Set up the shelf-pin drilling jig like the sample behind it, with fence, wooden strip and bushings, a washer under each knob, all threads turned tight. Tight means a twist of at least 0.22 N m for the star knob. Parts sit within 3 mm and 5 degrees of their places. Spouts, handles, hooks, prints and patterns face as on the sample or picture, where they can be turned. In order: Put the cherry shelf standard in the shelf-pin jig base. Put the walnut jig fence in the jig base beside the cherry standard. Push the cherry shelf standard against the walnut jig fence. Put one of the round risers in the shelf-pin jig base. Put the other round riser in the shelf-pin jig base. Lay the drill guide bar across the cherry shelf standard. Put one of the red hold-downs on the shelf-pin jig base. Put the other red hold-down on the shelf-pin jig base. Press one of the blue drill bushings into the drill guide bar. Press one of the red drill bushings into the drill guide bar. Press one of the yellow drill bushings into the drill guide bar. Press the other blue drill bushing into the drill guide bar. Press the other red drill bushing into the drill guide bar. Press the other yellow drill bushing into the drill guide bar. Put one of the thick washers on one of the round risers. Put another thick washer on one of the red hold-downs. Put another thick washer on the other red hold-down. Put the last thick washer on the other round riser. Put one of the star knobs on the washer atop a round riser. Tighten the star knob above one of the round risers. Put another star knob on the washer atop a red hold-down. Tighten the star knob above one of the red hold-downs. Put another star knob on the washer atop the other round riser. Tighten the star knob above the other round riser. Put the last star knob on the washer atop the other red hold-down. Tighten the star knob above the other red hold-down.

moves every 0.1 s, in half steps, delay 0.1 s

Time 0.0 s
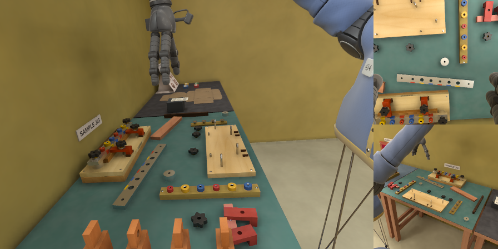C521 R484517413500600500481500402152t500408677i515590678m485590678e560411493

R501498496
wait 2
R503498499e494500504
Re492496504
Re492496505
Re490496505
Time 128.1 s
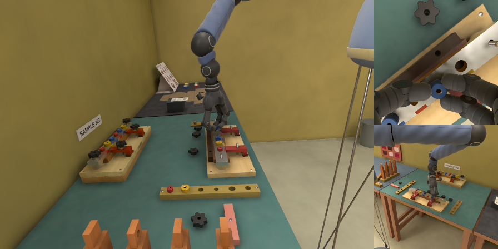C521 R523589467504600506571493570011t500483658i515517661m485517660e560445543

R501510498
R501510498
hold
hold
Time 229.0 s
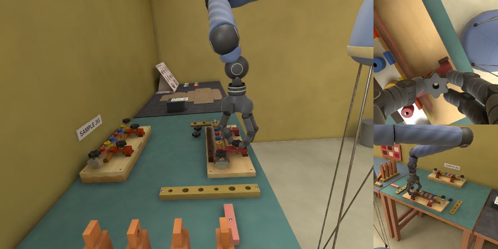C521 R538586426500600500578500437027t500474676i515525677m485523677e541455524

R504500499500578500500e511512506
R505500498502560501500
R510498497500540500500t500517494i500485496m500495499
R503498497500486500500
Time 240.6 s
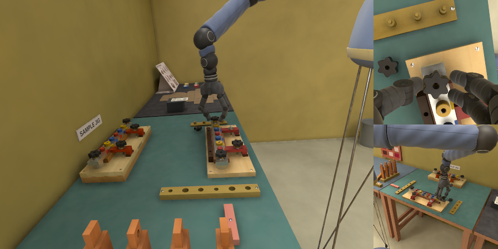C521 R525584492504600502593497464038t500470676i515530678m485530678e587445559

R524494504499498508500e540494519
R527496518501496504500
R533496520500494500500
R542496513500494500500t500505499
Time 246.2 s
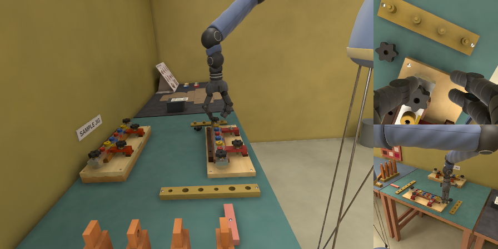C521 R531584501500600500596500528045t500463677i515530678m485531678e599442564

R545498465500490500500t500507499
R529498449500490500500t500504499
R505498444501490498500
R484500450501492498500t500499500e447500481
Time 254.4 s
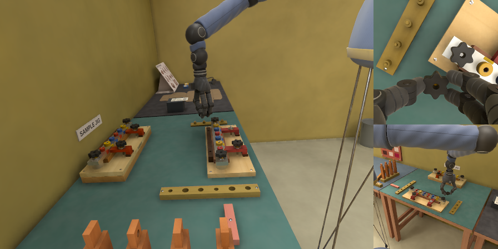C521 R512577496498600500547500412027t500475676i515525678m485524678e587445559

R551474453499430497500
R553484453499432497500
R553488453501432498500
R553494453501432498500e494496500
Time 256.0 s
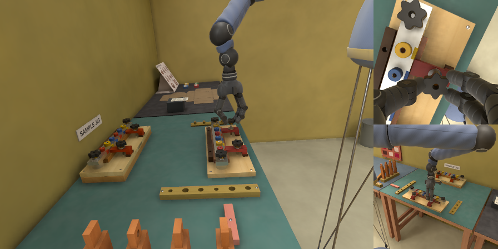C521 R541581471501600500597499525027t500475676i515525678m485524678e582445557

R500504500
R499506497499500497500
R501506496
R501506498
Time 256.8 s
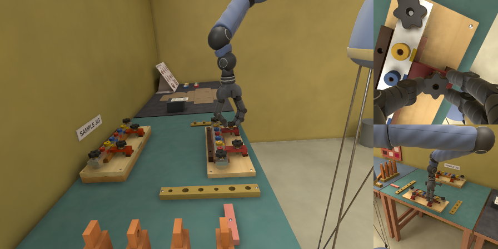C521 R541585471503600499597497525027t500475676i515525678m485524678e581447556

hold
hold
R501498498500540500500t500517494i500485495m500486495e509502503
R501498498503582499500t500518494m500485495
R503498499504596499500
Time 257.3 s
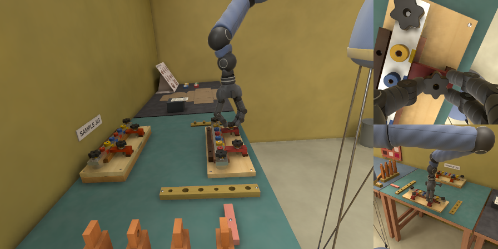C521 R540585472503600499600497505027t500475676i515525678m485524678e582448556

R503498499504596499500t500517494e509508503
R501498498503572499500t500508497i500493498m500493498
R501498498501532498500t500499500i500501500m500501500
R501498496500508500500t500498500i500502500m500502500
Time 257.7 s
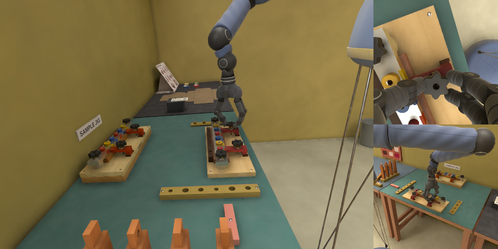C521 R540585472503600499586497449028t500475676i515525678m485525678e583449557

Rt500497500i500503500m500503500
R503498499t500497500i500503500m500503500
Rt500496500i500504500m500504500
Rt500496500
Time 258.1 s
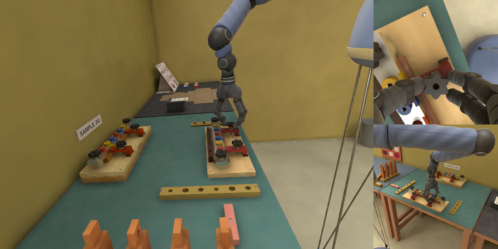C521 R541585472503600499585497448035t500471676i515528678m485528678e583449557

R501496496
Rm500501500
hold
R508496496501500503500
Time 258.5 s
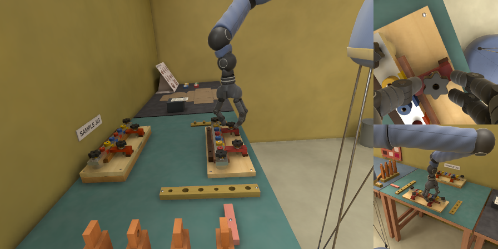C521 R541585472503600499585497448040t500468676i515531678m485530678e583449557

R517494495502500507500
R525494501502498507500
R529494513501496503500
R538496514502494501500
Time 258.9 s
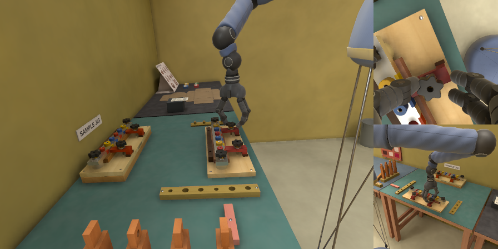C521 R544585472499600500586500449044t500465677i515531678m485531678e586450558

R547498506500494500500t500504500
R546498489500492500500
R541498470500492500500t500505500
R523498453500492500500e472506488
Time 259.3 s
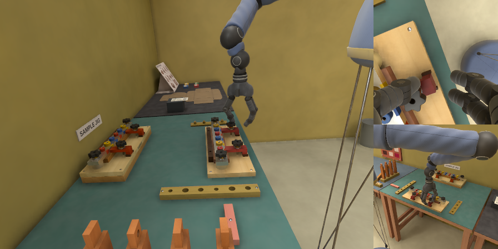C521 R553584473499600500588501453043t500466677i515531678m485531678e592450561

R503498444500492500500t500504499
R482498451500492500500
R465498462501492498500t500499500
R456498482501492498500t500497500
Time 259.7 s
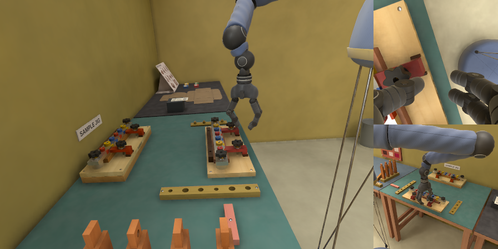C521 R552585463499600500591501458036t500472676i515531678m485531678e583452557

R453498500500492500500t500496501
R463498521499492502500t500495501
R475498540499492502500t500493502e532486516
R494498553500492500500t500493502
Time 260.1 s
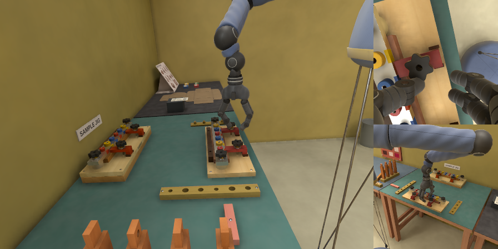C521 R543585464499600500593501464037t500471676i515531678m485531678e579452554

R512498555500494500500t500496501
R529498544500494500500
R540498529502494501500t500502499
R546498508502494501500t500503499
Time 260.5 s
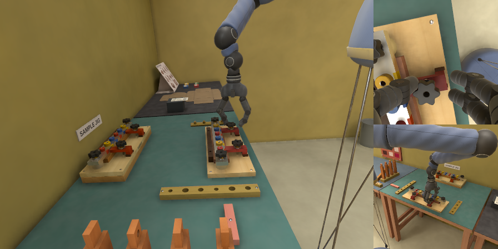C521 R546585475499600499595501469045t500463678i515531678m485531678e589449560

R547498487501494498500t500505499
R539498469501492498500
R525498454500492500500t500506499e476508489
R503498444500490500500t500504499e454506481
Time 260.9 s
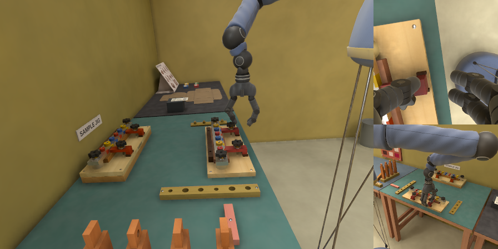C521 R555585473499600500596501473041t500467677i515531678m485531678e593450562

R480498448500490500500t500502499e447506475
R464498464500492500500e454500475
R454498481500492500500t500498501
R454498503500492500500t500496501
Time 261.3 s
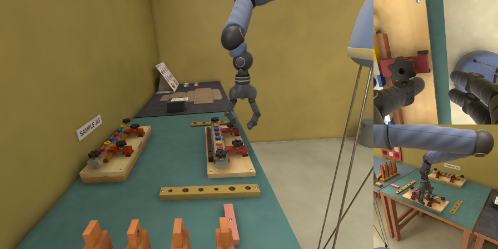C521 R550585464499600500598501479036t500473675i515531678m485531678e582451556

R462498522500492500500t500494502
R477498541500492500500t500493502
R491500554500494500500t500493502
R510500555500494500500
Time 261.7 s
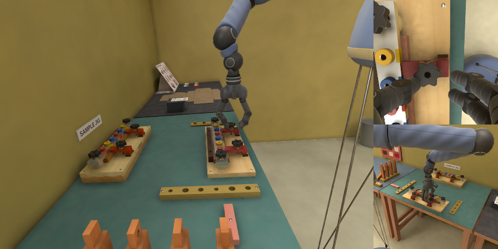C521 R543585469499600500599501485043t500465677i515531678m485531678e582450556

R526498546500494500500t500501500
R538496529500494500500t500503499e552494521
R548498509502494501500t500504499
R546498485502494501500t500505499
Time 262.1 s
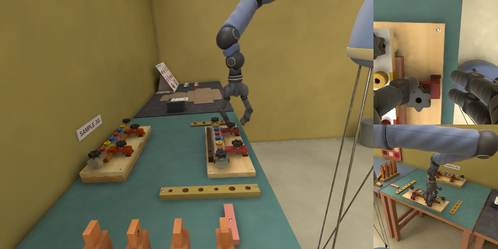C521 R549585478499600500600501490045t500463678i515531678m485531678e593449562

R539498467500492500500t500505499
R524496451500490500500t500506499
R503498444501490498500
R482498449501492498500
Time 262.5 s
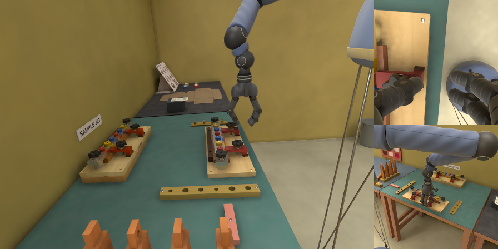C521 R555585470499600500600501496037t500471676i515531678m485531678e589451560

R465500462500492500500t500498500e452498479
R468498478t500497500
R484498490t500495501
Rt500495501
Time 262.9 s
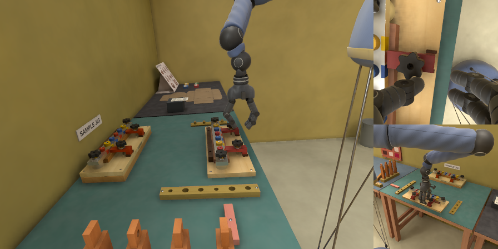C521 R550585465499600500600501499037t500471675i515531678m485531678e581450556

R501498498500498500500t500495501
R501498498t500495501
hold
R496498499t500496501
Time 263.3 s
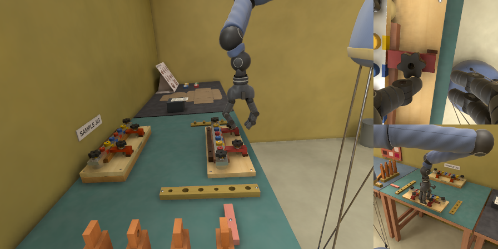C521 R550585465499600500600501501040t500468676i515531678m485531678e581451556

R483498507500498500500
R469498516500496500500
R468498531500494500500t500497501
R477498545500492500500
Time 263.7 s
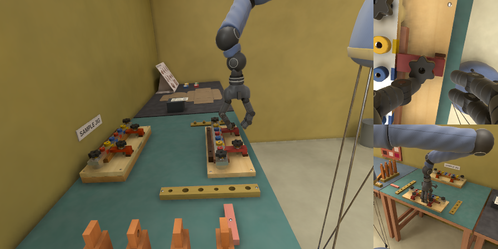C521 R545585467499600500600501503042t500466677i515531678m485531678e581450556

R496498552500492500500
R515498548500494500500t500502500
R531498537502494501500t500503500
R544496520502494501500t500504499e546496519
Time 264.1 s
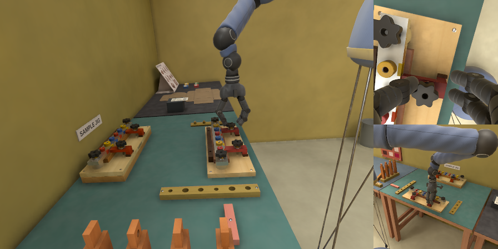C521 R546585478499600500600501509045t500463678i515531678m485531678e593449562

R547496498500492500500t500505499e533496514
R544498478500492500500t500506499
R535498457500492500500t500506499
R518498445500490500500t500503499
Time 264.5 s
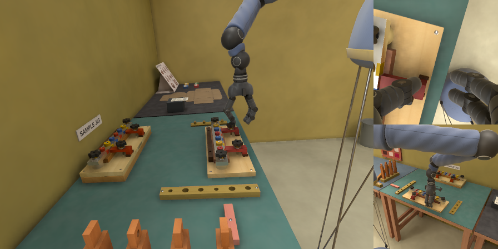C521 R554585477499600500599501513040t500468677i515531678m485531678e597448563

R494498445501490498500
R477498453501490498500t500498500
R463500472500492500500t500496501
R458500491500492500500t500495501e479494493
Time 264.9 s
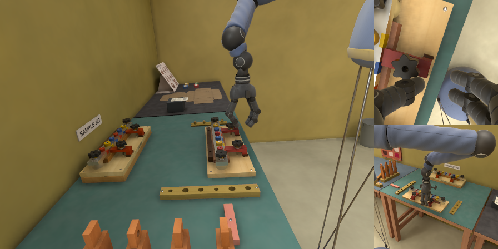C521 R552585467499600500598501520036t500472675i515531678m485531678e586450558

R459498513500492500500t500494502e496490499
R459498532500494500500t500493502e516488510
R472498537t500495501
R485498529500500500500t500501500i500499500
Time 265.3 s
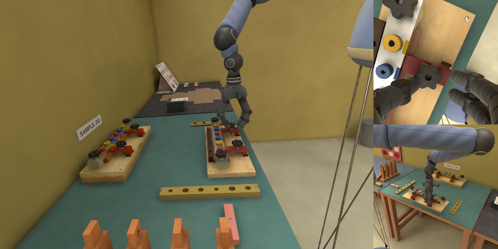C521 R543586471500600500597500525043t500465677i515531678m485531678e583449557

R491498507t500507498i500496499m500496499
R491498490t500514496i500491498m500492498
R492500487t500519495i500488497m500488497
R499500491t500518494i500488496m500488496
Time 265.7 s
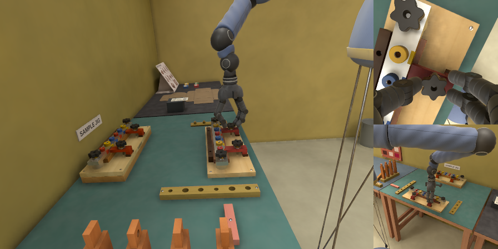C521 R541586472500600500597500525032t500472675i515526677m485526677e584448557

Rt500514496i500490497m500488497
R503498497t500514496i500488497m500487497
Rt500515495i500488497m500487497
Rt500516495i500488497m500486497
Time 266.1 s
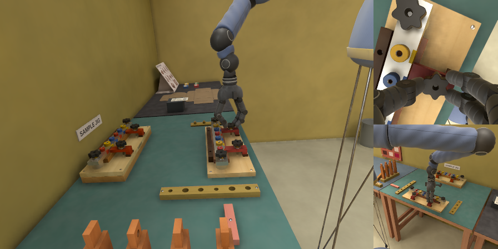C521 R541586472500600500597500525028t500474675i515524677m485525677e583449557

R501498496500506500500i500487496m500486496
R501498496500534500500
R501500496502564501500e507508505
R501498496502580501500
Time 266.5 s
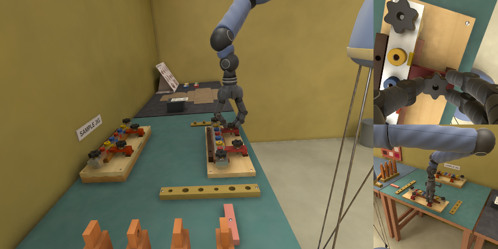C521 R541586472500600500600500508027t500474675i515524677m485524677e583449557

R501498496500584500500
R501500496499584502500e514508507
R501498496500584500500
R501498496500584500500
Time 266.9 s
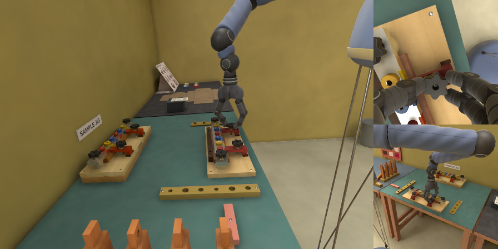C521 R541586472499600500582500443027t500474676i515524677m485524677e584451558

R501500498500582500500e508508501
R501498498500584500500
R499498497500584500500
R501498498502584501500
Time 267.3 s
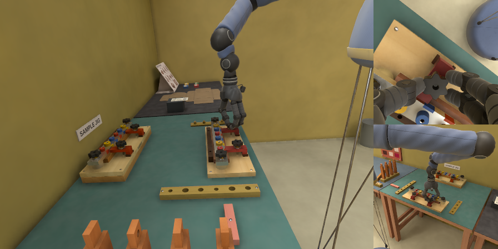C521 R541586472499600500541500409027t500474676i515523677m485525677e585452558

R501498498502580501500e506508502
R501498498500562500500
R503498497500490500500
Rt500517494i500485496m500496499
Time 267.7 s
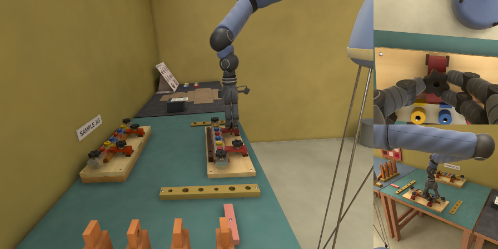C521 R540586472499600500496500400025t500474676i515525677m485518676e586454558

Rt500518494i500483495m500496499
hold
Ri500481494
R508498496500500500500
